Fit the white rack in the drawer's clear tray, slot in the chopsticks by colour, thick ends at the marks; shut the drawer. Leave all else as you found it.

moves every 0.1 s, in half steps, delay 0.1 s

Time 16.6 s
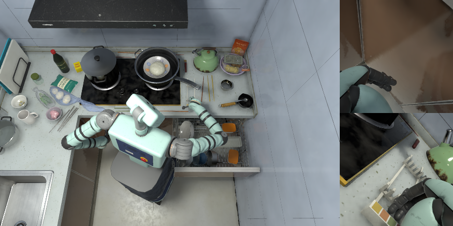C565 R540890453500600497504503600019t513523604i518555605m503554606e578840369 L389937412572554544569437465080t513510603i518411604m503411605e343838361

Rt499503500i500495500m500494500
Rt499504500i500495500m500494500
Rt500504500i500495500m500494500
Rt500499500i500495500m500499499
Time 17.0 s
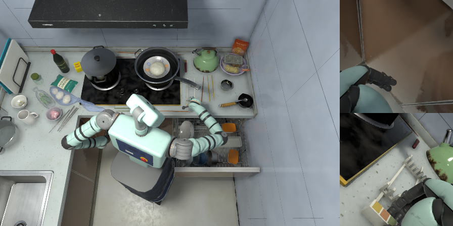C565 R540890453500600497504503600011t513525605i518549605m503548606e578840369 L389937412572554544569437465080t513510603i518411604m503411605e343838361

Rt500502500i500499500m500497499
Rt500507498i500497498m500497498
Rt501512496i500496497m500496498
Rt501514496i499494498m500495498
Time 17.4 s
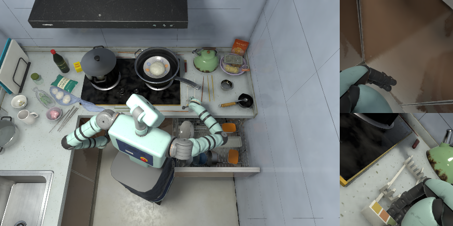C565 R540890453500600497504503600010t513525605i518547605m503547606e578840369 L389937412572554544569437465080t513510603i518411604m503411605e343838361

Ri499494498
Rt501511497
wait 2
R500492497
R500486497
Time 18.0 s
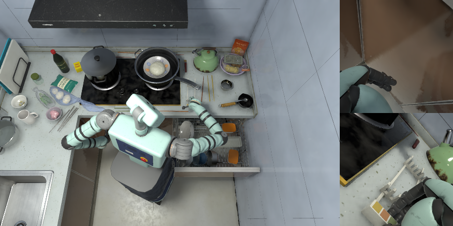C565 R540890453500600497504503600009t513526604i517547605m503547606e578840369 L389937412572554544569437465080t513510603i518411604m503411605e343838361

R500478500
R498470499
R500462497
R504454495
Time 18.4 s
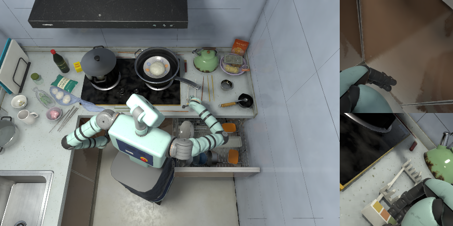C565 R540885453500600497504503600009t513526604i517548605m503547606e579838369 L389937412572554544569437465080t513510603i518411604m503411605e343838361

R518444484504504501500
R535438469510508503500
R546454455517514504500
R552476444523518503500
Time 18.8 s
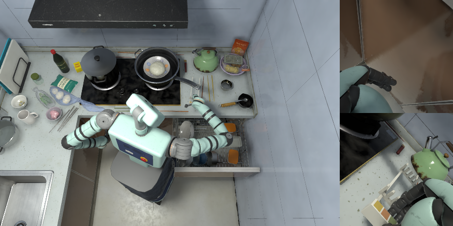C565 R546873448498600505511496599008t513527604i517548605m503547606e586831360 L389937412572554544569437465080t513510603i518411604m503411605e343838361

R548490443524522502500
R542496447524522502500t500511497
R537500450524522502500
R534504451524522502500
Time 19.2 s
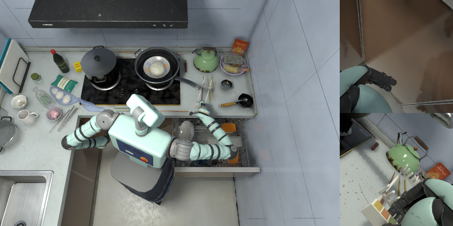C565 R555872438499598521525480595008t513527604i517548605m503547606e588831344 L389937412572554544569437465080t513510603i518411604m503411605e343838361

R533508449524522499500
R531512448521522496500
R530514450518522497500
R530516450518522497500
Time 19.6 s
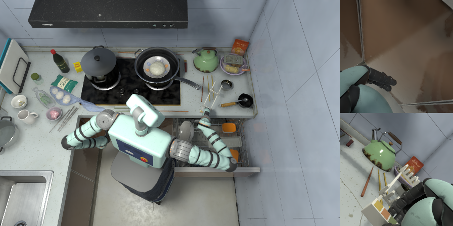C565 R563874427504593537540464584008t513527604i517548605m503547606e586834327 L389937412572553544569437465080t513510603i518411604m503411605e343838361

R530518447518524497500
R529520441517526495500
R530526437512528494500
R528532436508530496500t499510497i500493497m501494497e456524439
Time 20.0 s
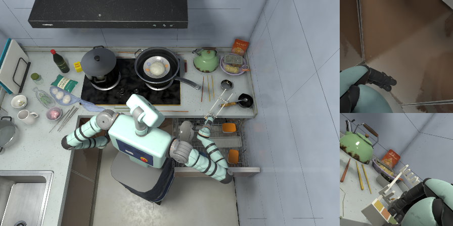C565 R570878415514587547553453571008t513527604i517548605m503547606e579839311 L389937412572554544569437465080t513510603i518411604m503411605e343838361

R528538433505532497500e454524445
R529544431501532498500
R528552433496534502500
R523558439492534504500
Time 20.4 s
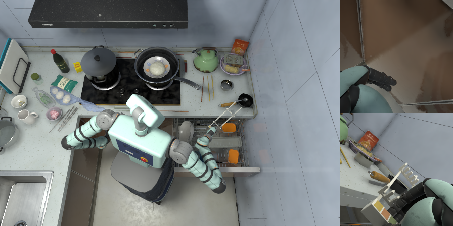C565 R577887400526585545567451555008t513527604i518548605m503547606e569843298 L389937412572553544569437465080t513510603i518411604m503411605e343838361

R520566447488534508500e457536486
R518570458484534513500e463540501
R514574476482532516500e467548519
R511574493482530519500e471554533
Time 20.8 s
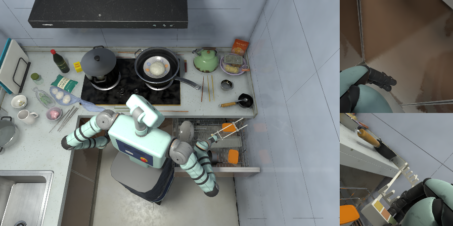C565 R581902388529591530583461540008t513527604i518548605m503547606e560851294 L389937412572553544569437465080t513510603i518411604m503411605e343838361

R509572507483528522500e476556550
R508568522483528525500e479556562
R508562532483526528500e481552572
R508558535483524528500e486544576
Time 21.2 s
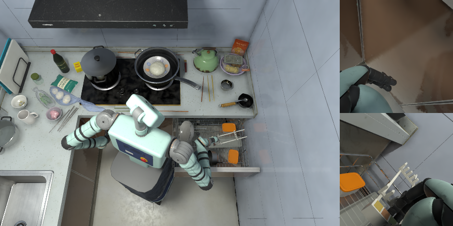C565 R583919390516598512595481524008t513527604i518548605m503547606e554863305 L389937412572554544569437465080t513510603i518411604m503411605e343838361

R507556539487522526500e490536577
R508554542491518521500e493528576
R509552540493514515500e496520569
R505548535496508512500e501512560
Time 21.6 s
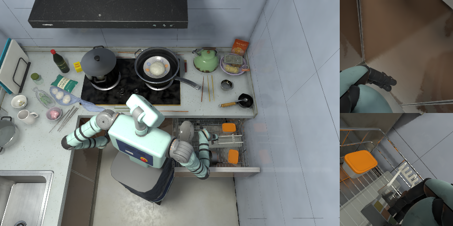C565 R584933399499600502600501509008t512527604i518548605m503547606e551871322 L389937412572554544569437465080t513510603i518411604m503411605e343838361

R504540527498504506500
R502532517
R501524508
R502514504
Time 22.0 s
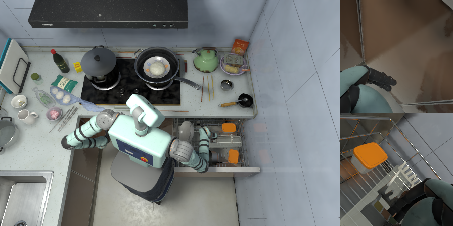C565 R585942404495600500600505506008t512527604i518548605m503547606e551873332 L389937412572554544569437465080t513510603i518411604m503411605e343838361

hold
hold
R500498497
hold
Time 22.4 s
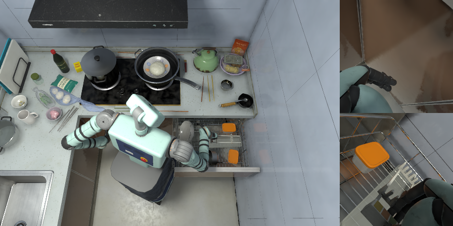C565 R585944404495600500600505506008t512527604i518548605m503547606e551873334 L389937412572554544569437465080t513510603i518411604m503411605e343838361

R500498500
hold
R500500500
R501506498498500496500
R504516498498502493500
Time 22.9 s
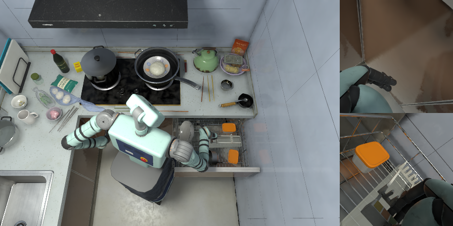C565 R585944404495600500600505506008t512527604i518548605m503547606e551873334 L389937412572554544569437465080t513510603i518411604m503411605e343838361

R504526498499502492500
R504534498498500493500
R501540498497500495500
R500540500498500496500
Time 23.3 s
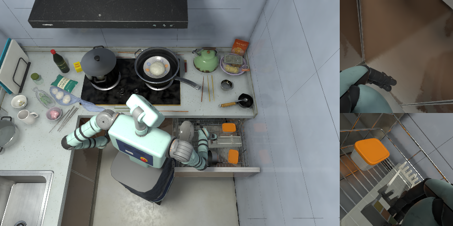C565 R586950404501600498600499506008t512527604i518548605m503547606e550874337 L389937412572554544569437465080t513510603i518411604m503411605e343838361

R501536498
R498532499
R500526500
R501520498
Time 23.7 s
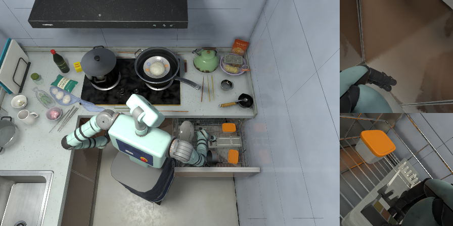C565 R586959404502600497600498506008t512527604i518548605m503548606e548875343 L389937412572554544569437465080t513510603i518411604m503411605e343838361

R500514500
R500512500
R500508500
hold
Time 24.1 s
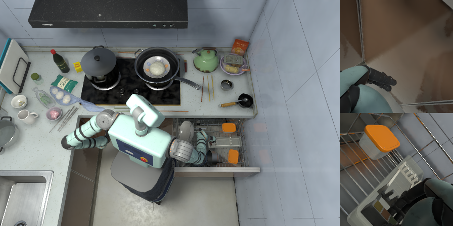C565 R586964404502600497600498506008t512527604i518548605m503548606e547875347 L389937412572554544569437465080t513510603i518411604m503411605e343838361

R498498499
hold
hold
hold
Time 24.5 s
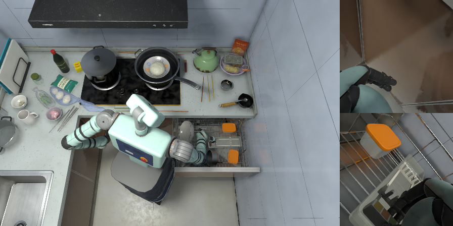C565 R586964404502600497600498506008t512527604i518548605m503548606e547875347 L389937412572554544569437465080t513510603i518411604m503411605e343838361

Rt500505499i500497499m500497498
Rt501500500i500499500m500499500
Rt500499500i500501500m500501500
Rt500498500i500502500m500502500
Rt500498500i500502500m500502500
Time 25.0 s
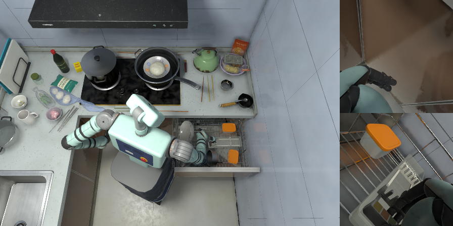C565 R586964404502600497600498506011t513525605i518549605m503549607e547875347 L389937412572554544569437465080t513510603i518411604m503411605e343838361

Rt500498500i500503500m500503500
Rt500495500i500507500m500509499
Rt500497500m500508499
Rm500505499
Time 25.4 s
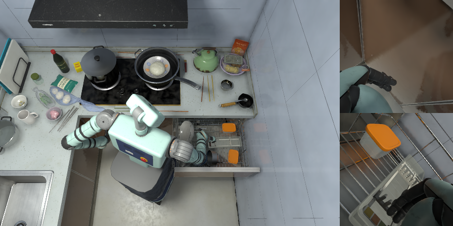C565 R586964404502600497600498506018t512522605i518553605m503553606e547875347 L389937412572554544569437465080t513510603i518411604m503411605e343838361

Ri500502500
hold
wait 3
R500492500e508496496
R500484500
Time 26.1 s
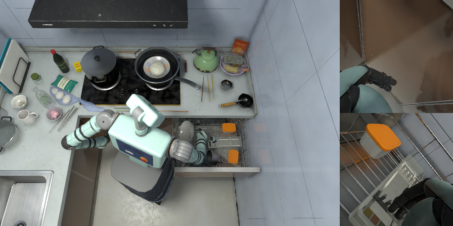C565 R586964404502600497600498506024t512521605i518557605m503558605e547875347 L389937412572554544569437465080t513510603i518411604m503411605e343838361

R500474500
R501462498
R501454498
R500452500
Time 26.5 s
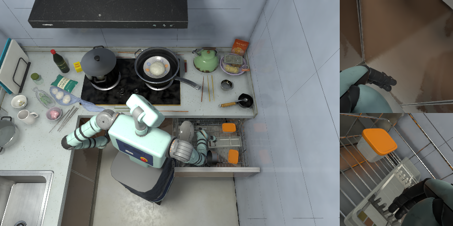C565 R586959404502600497600498506024t512521605i518557605m503558605e549874343 L389937412572554544569437465080t513510603i518411604m503411605e343838361

R500464500
R501484498
hold
R500498500
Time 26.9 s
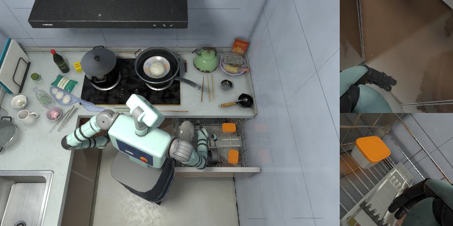C565 R586952404502600497600498506024t512521605i518557605m503558605e549874338 L389937412572553544569437465080t513510603i518411604m503411605e343838361

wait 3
R500498500
hold
hold
R500482500 L498496499500498500500
R499462502500498500500 L497494498
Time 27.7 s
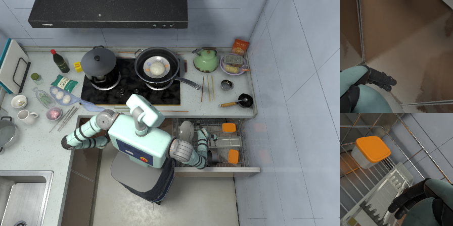C565 R586952404502600497600498506024t512521605i518557605m503558605e549874339 L389937412572554544569437465080t513510603i518411604m503411605e343838361

R498438506500490500500e516492474 L496494499498496499500
R500418510497482500500e525486469 L496494502497492500500
R500406513497472500500e531480468 L495496503499492502500
R500402516496462499500e539474470 L493496502500492500500
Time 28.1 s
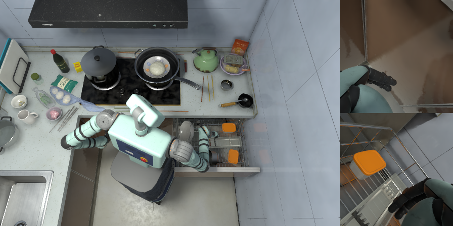C565 R586937406503600497599498516024t512521605i518557605m503558605e552873333 L388936412570554547570436469080t513510603i518411604m503411605e343837362

R502400520494456498500e547466476 L493496502500492500500
R501402524494452501500e554460484 L492496504499492502500
R502400527494450501500e557452489 L490498503499492502500
R502400527494450498500e559446496 L490500503500492500500
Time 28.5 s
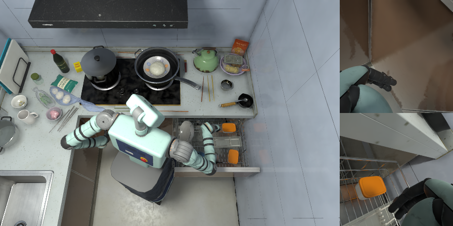C565 R586915410505600494588498548024t512521605i518557605m503558605e562865327 L386936413567555551573436473080t513510603i518411604m503411605e343837361

R503402528494450498500 L489500501500490500500
R503402531494450498500 L487500500499490502500
R504402534494452498500 L487502500500490503500
R504404537494452498500 L488504498500488503500
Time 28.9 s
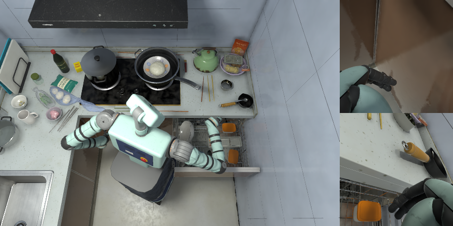C565 R587894417511599492563499577024t512521605i518557605m503558605e575853327 L383937413562555555575437479080t513510603i518411604m503411605e343837361

R506406538495452496500 L487504497500488503500
R506408541497452498500 L485504496500490503500
R505412542495452496500 L485508493500488503500
R502414545497454495500 L485510493500488503500
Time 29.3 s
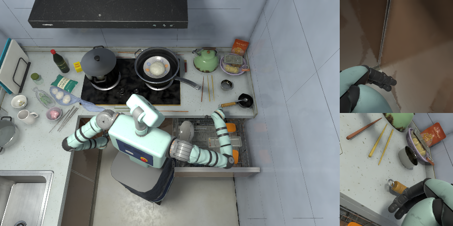C565 R588874425516598493531501595024t512521605i518557605m503558605e584840333 L380938413556556560577438485080t513510603i518411604m503411605e345838359

R501416550498454496500 L486510492500488503500
R500420551498454496500 L487510490500488503500
R496424556497454495500 L486512489499486504500
R494426562498454493500 L484514488499486504500
